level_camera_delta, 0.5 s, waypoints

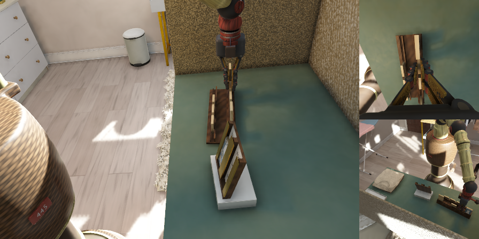R 119 541 821, 0 100 -1, 99 0 -14, 7. Camera 632, -8 64 77, 99 12 0

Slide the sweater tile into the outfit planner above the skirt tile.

R499439481500499500493
